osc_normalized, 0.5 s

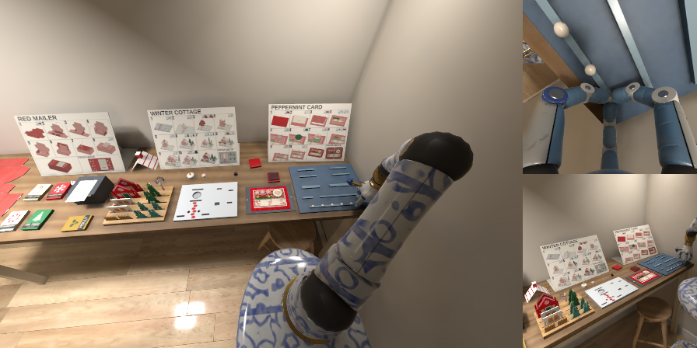R 416 -340 18, 5 0 -100, 49 -87 3, 6, tips 0 -10 133, 10 5 133, -10 6 133. Base. Head -5 49. Camera 18 144 727, 65 -6 -76, -9 -100 0

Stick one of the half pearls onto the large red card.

[0.118, 0.303, 0.154, 0.009, 0.003, -0.088, 1.00, 0.000, 0.000, 0.000, 0.000, 0.000, 0.000, 0.000, 0.000, 0.000, 0.000, 0.000, 0.000, 0.000, 0.000]
